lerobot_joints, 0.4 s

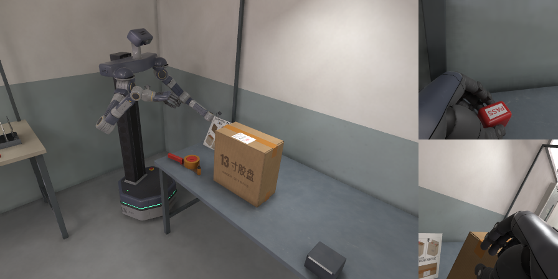R joints 83 56 -55 118 82 -56 1, 488 -257 451, 53 41 -74, 74 20 64, 21, tips 16 29 124, 21 65 126, 4 64 125, -12 65 121, -28 67 109. L joints 45 41 -81 54 -23 -34 143, 679 320 54, 69 -27 -67, -41 -91 -5, 25, tips 20 -27 125, 22 -68 126, 3 -65 125, -13 -62 121, -27 -62 109. Torso joints 578. Base. Camera 1245 -1545 996, -34 82 -46, 92 40 2
{"right_j1.pos": 82.6, "right_j2.pos": 55.6, "right_j3.pos": -55.2, "right_j4.pos": 117.7, "right_j5.pos": 81.8, "right_j6.pos": -55.5, "right_j7.pos": 1.1, "right_grip.pos": 21, "right_thumb_x.pos": 15.5, "right_thumb_y.pos": 28.9, "right_thumb_z.pos": 124.2, "right_index_x.pos": 21.2, "right_index_y.pos": 64.8, "right_index_z.pos": 125.6, "right_middle_x.pos": 4.2, "right_middle_y.pos": 64.3, "right_middle_z.pos": 125.3, "right_ring_x.pos": -12.4, "right_ring_y.pos": 64.6, "right_ring_z.pos": 121.5, "right_little_x.pos": -27.7, "right_little_y.pos": 67.2, "right_little_z.pos": 109.2, "left_j1.pos": 44.5, "left_j2.pos": 41.1, "left_j3.pos": -80.7, "left_j4.pos": 53.8, "left_j5.pos": -23.1, "left_j6.pos": -33.9, "left_j7.pos": 142.9, "left_grip.pos": 26, "left_thumb_x.pos": 20.3, "left_thumb_y.pos": -26.5, "left_thumb_z.pos": 124.7, "left_index_x.pos": 22.0, "left_index_y.pos": -67.7, "left_index_z.pos": 125.7, "left_middle_x.pos": 2.9, "left_middle_y.pos": -65.1, "left_middle_z.pos": 125.2, "left_ring_x.pos": -12.6, "left_ring_y.pos": -62.2, "left_ring_z.pos": 121.4, "left_little_x.pos": -27.4, "left_little_y.pos": -62.2, "left_little_z.pos": 109.1, "t1.pos": 578.2, "forward.pos": 0.0, "left.pos": 0.0, "turn_left.pos": 0.0}

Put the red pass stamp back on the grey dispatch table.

{"right_j1.pos": 82.6, "right_j2.pos": 55.6, "right_j3.pos": -55.2, "right_j4.pos": 117.7, "right_j5.pos": 81.8, "right_j6.pos": -55.5, "right_j7.pos": 1.1, "right_grip.pos": 22, "right_thumb_x.pos": 15.4, "right_thumb_y.pos": 28.5, "right_thumb_z.pos": 124.1, "right_index_x.pos": 21.3, "right_index_y.pos": 64.8, "right_index_z.pos": 125.6, "right_middle_x.pos": 3.4, "right_middle_y.pos": 64.6, "right_middle_z.pos": 125.4, "right_ring_x.pos": -12.4, "right_ring_y.pos": 64.6, "right_ring_z.pos": 121.0, "right_little_x.pos": -27.9, "right_little_y.pos": 66.6, "right_little_z.pos": 109.2, "left_j1.pos": 44.5, "left_j2.pos": 41.1, "left_j3.pos": -80.7, "left_j4.pos": 53.7, "left_j5.pos": -23.1, "left_j6.pos": -33.9, "left_j7.pos": 143.0, "left_grip.pos": 37, "left_thumb_x.pos": 19.7, "left_thumb_y.pos": -19.0, "left_thumb_z.pos": 124.7, "left_index_x.pos": 22.2, "left_index_y.pos": -75.1, "left_index_z.pos": 125.8, "left_middle_x.pos": 3.4, "left_middle_y.pos": -72.7, "left_middle_z.pos": 125.3, "left_ring_x.pos": -12.6, "left_ring_y.pos": -70.6, "left_ring_z.pos": 121.3, "left_little_x.pos": -27.3, "left_little_y.pos": -72.3, "left_little_z.pos": 109.1, "t1.pos": 578.2, "forward.pos": 0.0, "left.pos": 0.0, "turn_left.pos": 0.0}
